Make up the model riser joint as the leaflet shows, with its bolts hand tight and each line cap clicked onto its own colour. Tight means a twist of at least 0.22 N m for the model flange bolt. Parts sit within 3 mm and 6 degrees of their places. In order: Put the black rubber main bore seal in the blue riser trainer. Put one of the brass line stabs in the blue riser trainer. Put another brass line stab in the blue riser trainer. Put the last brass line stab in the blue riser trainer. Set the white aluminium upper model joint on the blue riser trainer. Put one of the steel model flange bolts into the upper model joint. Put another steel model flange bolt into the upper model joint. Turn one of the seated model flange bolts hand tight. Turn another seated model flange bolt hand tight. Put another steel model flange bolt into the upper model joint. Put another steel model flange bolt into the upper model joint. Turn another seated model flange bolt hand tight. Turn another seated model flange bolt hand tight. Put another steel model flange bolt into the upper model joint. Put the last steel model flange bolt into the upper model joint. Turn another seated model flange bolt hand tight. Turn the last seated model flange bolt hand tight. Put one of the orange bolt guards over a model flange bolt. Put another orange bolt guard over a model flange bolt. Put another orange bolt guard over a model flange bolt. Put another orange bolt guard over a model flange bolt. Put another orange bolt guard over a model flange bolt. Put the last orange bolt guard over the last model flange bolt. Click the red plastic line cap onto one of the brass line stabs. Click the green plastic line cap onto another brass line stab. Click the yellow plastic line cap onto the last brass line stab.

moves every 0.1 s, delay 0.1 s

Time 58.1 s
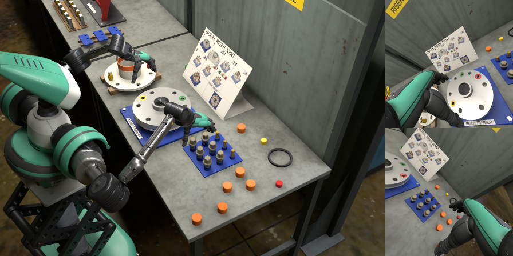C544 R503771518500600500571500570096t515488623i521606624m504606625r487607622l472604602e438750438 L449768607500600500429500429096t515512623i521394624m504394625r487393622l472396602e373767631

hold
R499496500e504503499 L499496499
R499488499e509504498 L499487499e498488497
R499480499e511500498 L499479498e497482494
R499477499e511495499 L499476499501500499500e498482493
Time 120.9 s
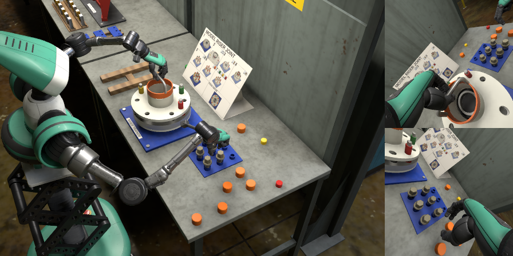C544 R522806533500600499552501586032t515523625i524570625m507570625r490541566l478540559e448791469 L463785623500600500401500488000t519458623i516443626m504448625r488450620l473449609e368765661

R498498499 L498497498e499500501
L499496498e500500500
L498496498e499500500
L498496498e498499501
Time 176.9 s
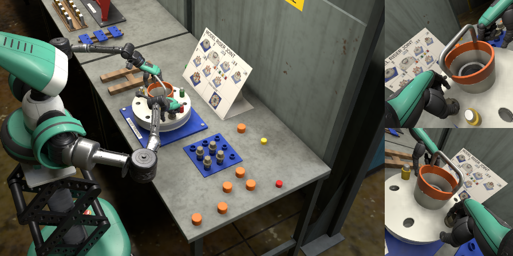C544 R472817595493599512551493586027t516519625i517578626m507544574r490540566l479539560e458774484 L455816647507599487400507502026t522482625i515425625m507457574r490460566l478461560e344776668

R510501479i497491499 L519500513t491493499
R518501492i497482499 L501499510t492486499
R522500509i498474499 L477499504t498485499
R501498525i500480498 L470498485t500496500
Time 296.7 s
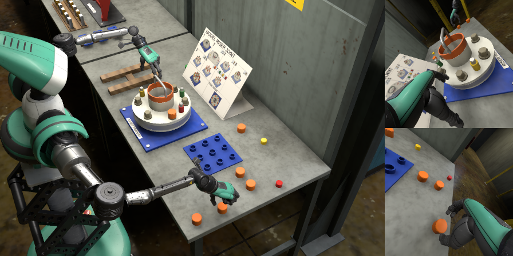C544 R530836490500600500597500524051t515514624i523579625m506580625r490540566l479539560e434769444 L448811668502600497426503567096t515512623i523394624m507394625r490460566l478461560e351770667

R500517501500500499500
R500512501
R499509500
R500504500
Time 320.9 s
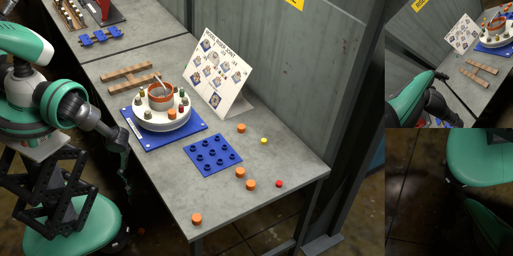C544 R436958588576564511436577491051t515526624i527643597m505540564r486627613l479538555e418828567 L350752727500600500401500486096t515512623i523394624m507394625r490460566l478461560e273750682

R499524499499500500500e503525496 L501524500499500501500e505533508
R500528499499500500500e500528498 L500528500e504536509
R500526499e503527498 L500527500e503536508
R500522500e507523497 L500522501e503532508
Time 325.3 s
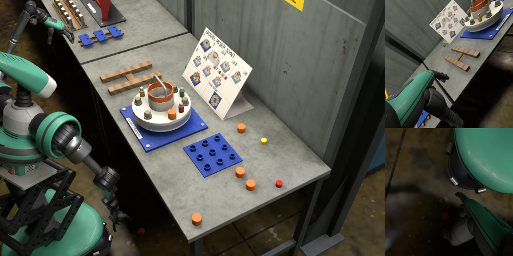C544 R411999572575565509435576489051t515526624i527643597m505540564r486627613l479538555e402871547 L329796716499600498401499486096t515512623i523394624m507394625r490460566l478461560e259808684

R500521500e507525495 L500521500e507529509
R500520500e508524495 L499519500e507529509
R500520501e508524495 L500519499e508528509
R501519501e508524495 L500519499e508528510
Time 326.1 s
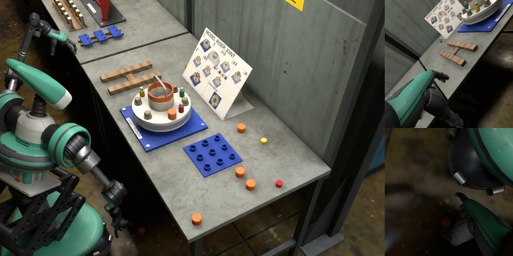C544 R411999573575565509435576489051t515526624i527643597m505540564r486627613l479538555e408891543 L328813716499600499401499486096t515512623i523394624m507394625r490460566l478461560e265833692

R502505504e505510493 L498502497e502508505
R503500503501500499500 L498497497501500500500
hold
hold
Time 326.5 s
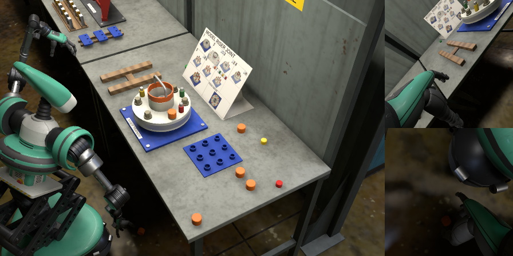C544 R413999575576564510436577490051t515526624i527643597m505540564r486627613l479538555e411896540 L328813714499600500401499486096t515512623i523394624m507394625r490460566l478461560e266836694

L501504502499500500500
hold
Rt500488501i499462526m500504536r501449506l500501504
Rt500482501i498447529m501537560r503416479
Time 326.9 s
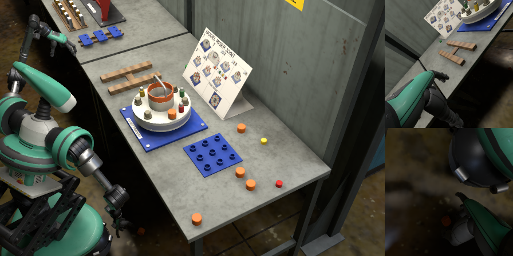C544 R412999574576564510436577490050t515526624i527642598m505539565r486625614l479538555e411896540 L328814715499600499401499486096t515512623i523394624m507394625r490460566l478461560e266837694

Rt500481500i498461521m501549554r504425452l500501504
Rt500482499i498486505m501545524
Rt500483499i499503501m501527504
Rt501487499i499509499m500523501
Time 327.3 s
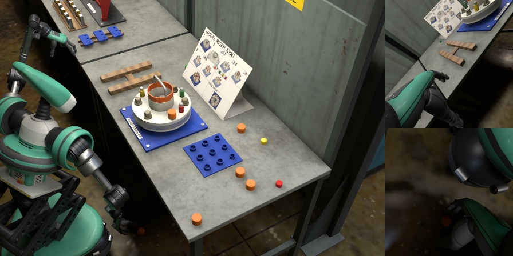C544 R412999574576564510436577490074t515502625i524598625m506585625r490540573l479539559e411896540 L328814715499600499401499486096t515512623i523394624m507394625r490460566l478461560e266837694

Rt501492499m500518500r500500498
Rt500493499m500511500r500500498
Rt500495499r500500498
Rr500500498
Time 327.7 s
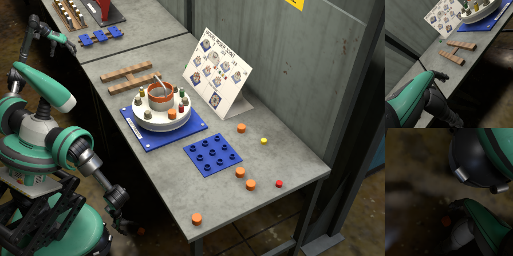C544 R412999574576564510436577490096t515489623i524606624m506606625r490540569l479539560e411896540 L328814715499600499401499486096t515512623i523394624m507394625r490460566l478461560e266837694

Rt501505501i497497501m498498500r500500498
Rt503515502
Rt504528503i498498501m498498500
Rt504531501
Rt503526499
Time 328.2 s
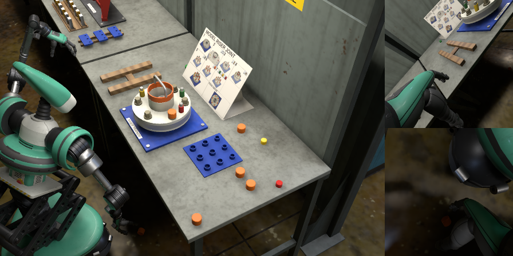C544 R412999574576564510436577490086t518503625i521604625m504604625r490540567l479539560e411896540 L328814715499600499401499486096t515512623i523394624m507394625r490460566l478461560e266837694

hold
Rt501507499
hold
hold
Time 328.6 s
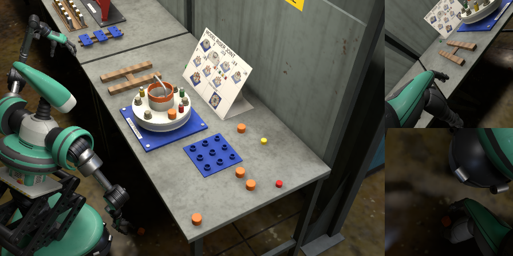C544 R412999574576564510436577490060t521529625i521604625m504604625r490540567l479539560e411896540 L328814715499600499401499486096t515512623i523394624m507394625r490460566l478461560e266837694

hold
R499501500500506501500
R499501500500513502500
R499502501500521503500
R498503501500527503500
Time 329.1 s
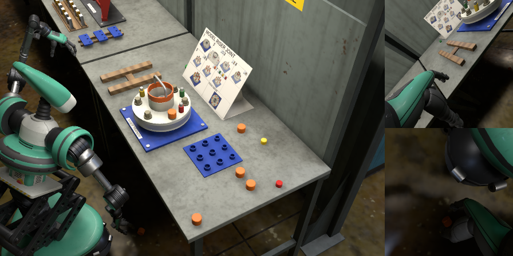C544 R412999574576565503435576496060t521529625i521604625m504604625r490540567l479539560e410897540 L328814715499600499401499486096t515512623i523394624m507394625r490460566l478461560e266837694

R498503501500529504500
R499503500501530504500
R499503501501530504500
R498504500501530503500
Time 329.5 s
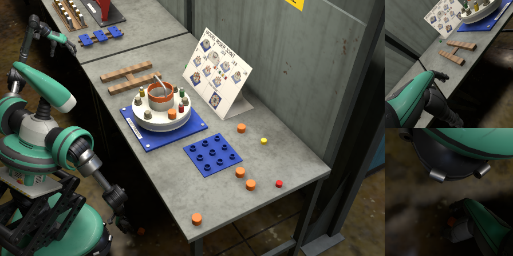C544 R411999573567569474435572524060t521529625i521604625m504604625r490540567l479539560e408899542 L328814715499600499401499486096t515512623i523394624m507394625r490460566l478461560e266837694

R498503499501530503500
R498503499502529503500
R498503499503529503500
R498504498503530503500
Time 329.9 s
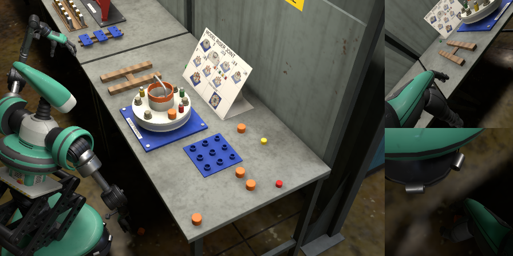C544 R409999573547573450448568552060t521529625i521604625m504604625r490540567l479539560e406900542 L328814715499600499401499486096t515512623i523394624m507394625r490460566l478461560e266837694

R498504499503530502500
R497503498503529502500
R496503499503529502500
R497503498503530501500
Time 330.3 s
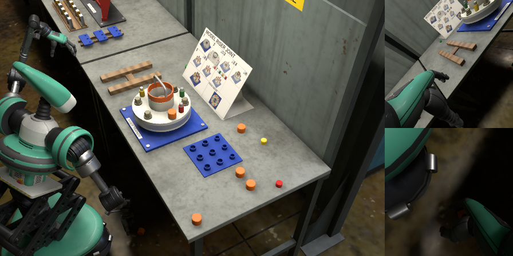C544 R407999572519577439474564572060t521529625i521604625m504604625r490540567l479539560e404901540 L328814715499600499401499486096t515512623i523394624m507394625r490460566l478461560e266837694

R497503499504530500500
R496504499504529500500
R495504499504529500500
R495503499503530500500
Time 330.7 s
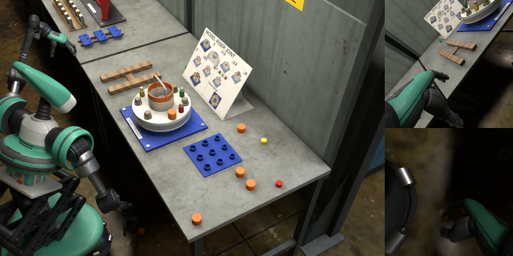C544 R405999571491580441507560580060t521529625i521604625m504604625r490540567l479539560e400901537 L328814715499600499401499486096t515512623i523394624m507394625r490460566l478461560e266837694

R496503498503530499500
R495504499503529498500
R495504499503529498500
R495503500503529498500
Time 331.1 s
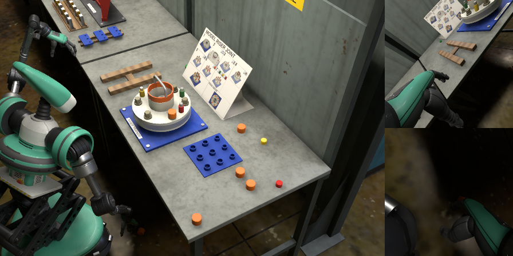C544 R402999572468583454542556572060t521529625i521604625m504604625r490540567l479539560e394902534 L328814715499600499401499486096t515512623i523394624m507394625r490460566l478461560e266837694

R495503500503530497500
R495504501503530496500e475504496
R495504501502530496500
R495503501501529497500
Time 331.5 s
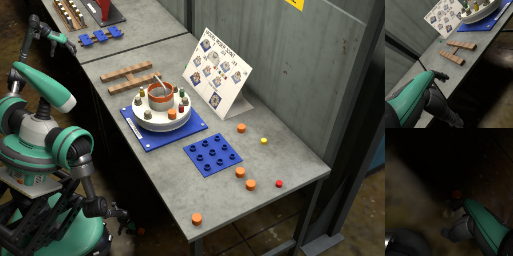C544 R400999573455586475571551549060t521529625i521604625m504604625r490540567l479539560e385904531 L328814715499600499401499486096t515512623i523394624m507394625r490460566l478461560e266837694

R494503501501529497500
R494504502501530496500e468505507
R494504502500530495500e475504508
R495504503500529495500e483503508
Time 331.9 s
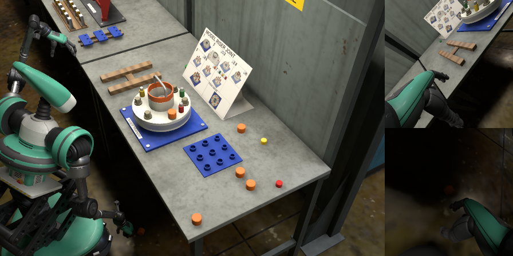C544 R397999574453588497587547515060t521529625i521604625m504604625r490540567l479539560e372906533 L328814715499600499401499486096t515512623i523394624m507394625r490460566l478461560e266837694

R497503504500525496500e488502507
R498502503500520497500e491502507
R499501502500513498500
R498501501500507499500e499501503
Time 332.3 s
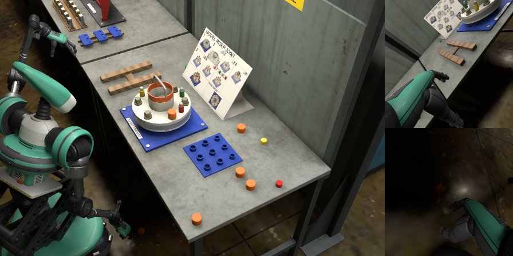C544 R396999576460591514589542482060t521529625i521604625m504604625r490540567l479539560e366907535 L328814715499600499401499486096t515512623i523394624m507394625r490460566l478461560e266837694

R499500500499503500500
R500500500500501500500
hold
hold
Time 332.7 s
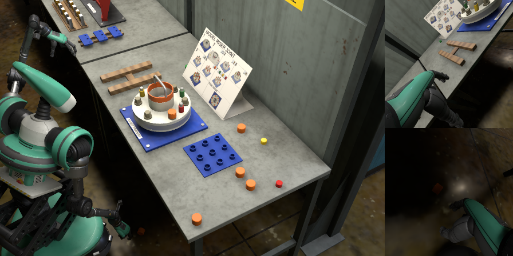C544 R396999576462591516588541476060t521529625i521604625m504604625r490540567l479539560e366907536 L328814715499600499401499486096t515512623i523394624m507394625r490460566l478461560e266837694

hold
B505497500
B513493500
B521488499
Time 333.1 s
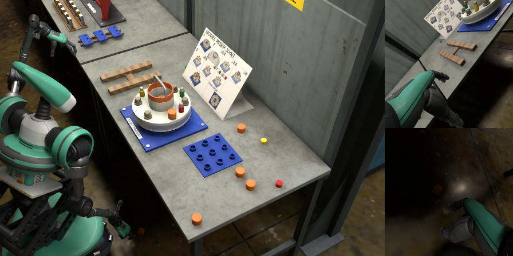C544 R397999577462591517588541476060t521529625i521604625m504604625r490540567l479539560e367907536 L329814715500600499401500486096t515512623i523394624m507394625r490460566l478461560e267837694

B527485499
B531483499
B531483499
B528484499
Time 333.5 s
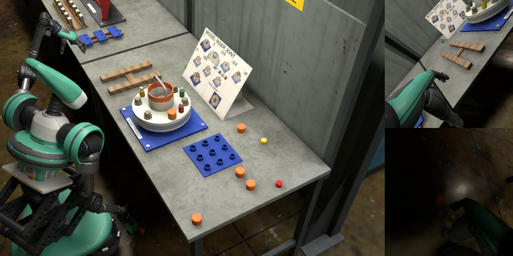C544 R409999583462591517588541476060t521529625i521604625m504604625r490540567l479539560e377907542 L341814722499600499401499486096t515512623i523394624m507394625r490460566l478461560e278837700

R500499500 B523487500
B515491500
hold
hold
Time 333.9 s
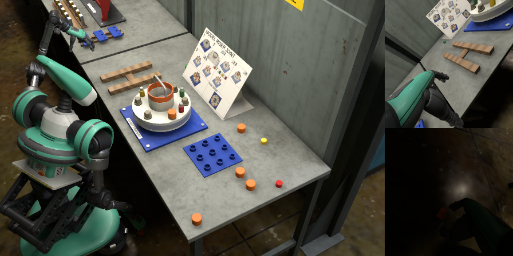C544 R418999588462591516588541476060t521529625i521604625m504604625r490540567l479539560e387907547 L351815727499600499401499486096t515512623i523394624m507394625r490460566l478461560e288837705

L498498498
hold
hold
hold
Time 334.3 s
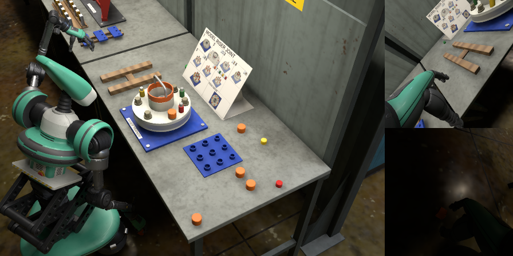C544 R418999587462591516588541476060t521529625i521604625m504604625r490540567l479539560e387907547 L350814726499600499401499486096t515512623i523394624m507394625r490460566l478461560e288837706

hold
hold
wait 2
R501500502
R503501504499500499500
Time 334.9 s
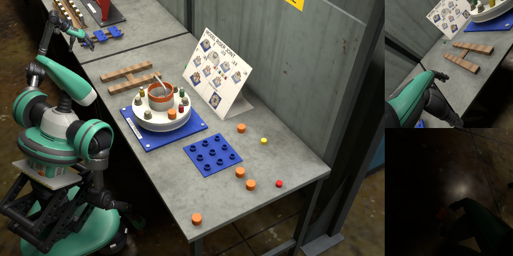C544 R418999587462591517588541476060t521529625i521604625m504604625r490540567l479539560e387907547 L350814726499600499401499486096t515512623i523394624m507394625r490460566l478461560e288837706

R503502505e506502505
R503502504499500499500e508502504
R503503503499500499500e506502505
R502503504e505503506
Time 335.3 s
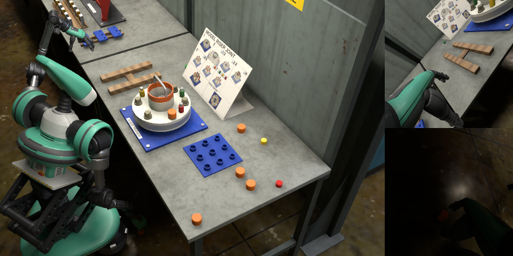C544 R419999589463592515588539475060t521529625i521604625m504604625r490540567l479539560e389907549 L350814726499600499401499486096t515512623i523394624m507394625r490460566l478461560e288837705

R502504504499500499500e505503506
R502504503e506503506
R501505502e506502506
R500505500e506501506
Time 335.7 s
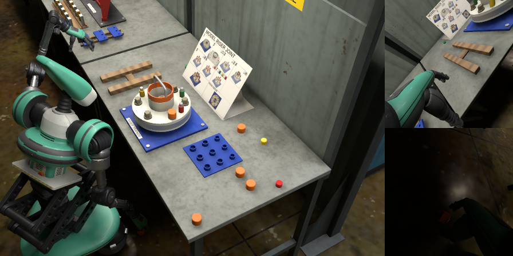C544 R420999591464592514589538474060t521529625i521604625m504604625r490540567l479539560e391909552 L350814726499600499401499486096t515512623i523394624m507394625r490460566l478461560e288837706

R501505500
R500505500
R499506500
R500505500
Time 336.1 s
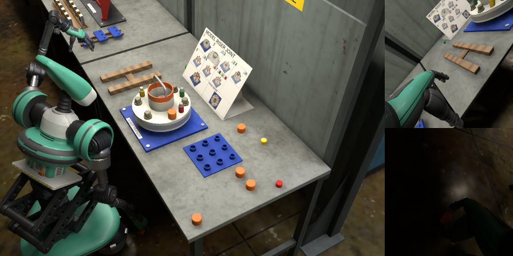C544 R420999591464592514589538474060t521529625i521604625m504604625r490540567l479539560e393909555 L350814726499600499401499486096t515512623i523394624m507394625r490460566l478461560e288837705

R500505500
R500505501
R499506500
R499506500
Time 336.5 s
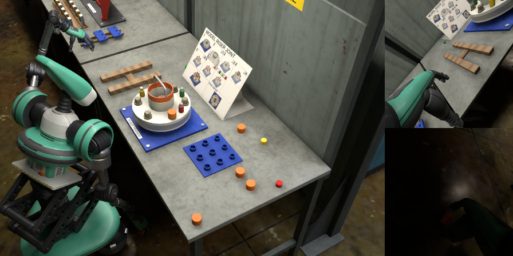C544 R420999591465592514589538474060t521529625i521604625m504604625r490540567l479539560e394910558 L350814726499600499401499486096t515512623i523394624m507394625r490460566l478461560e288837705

R500505501
R500505500
R500505500
R500506500
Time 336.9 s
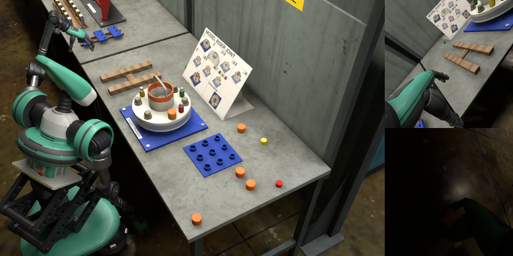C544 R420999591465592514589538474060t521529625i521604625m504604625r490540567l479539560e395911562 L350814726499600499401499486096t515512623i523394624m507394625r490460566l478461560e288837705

R500506500
R500506500
R500504500
R500502500
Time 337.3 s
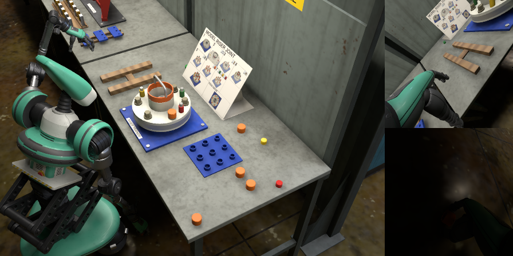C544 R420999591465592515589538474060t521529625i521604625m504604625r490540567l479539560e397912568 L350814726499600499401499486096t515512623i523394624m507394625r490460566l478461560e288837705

R499501499
hold
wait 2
R500500500
R500501500
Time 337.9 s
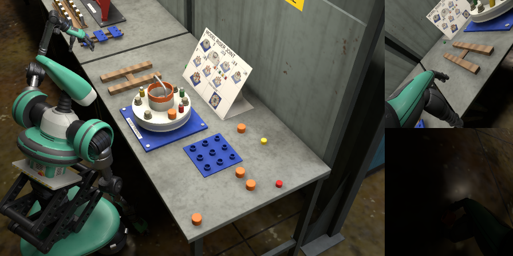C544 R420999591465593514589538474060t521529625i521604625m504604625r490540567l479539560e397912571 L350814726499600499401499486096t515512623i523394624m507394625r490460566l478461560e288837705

hold
R500501500500500501500
hold
hold
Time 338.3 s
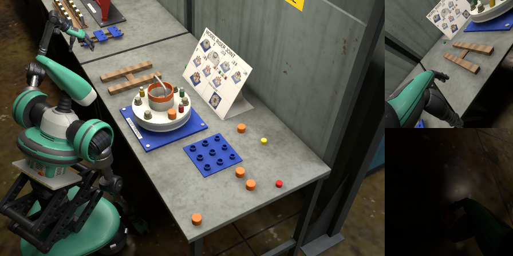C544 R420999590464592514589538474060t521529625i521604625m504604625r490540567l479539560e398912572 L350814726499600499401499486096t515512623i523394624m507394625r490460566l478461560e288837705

hold
Rt499497500
Rt494498500i501502500m500486501
Rt495512499i501498501
Ri501498500m500486500
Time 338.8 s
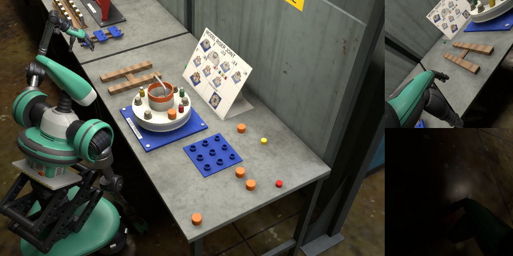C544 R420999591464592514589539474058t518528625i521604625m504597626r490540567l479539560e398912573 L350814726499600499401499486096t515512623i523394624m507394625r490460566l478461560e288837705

Rt499511499m500489499
Ri500497501m500493499
Rt500507498i500492501m500492499
Rt499509496i500494501m500490498
